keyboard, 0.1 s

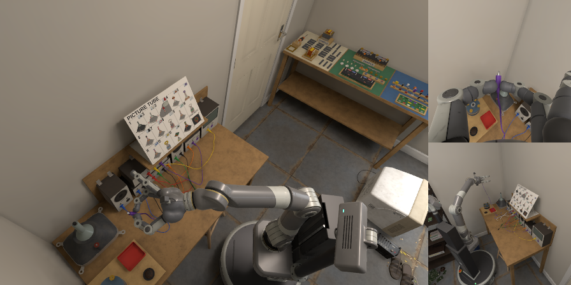R -205 820 299, -95 27 -12, -16 -14 98, 4, tips 0 -17 158, 30 126 155, 0 10 161, -30 125 156. Camera 1460, 6 81 59, 100 -7 0

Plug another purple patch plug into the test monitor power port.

> r12 x4
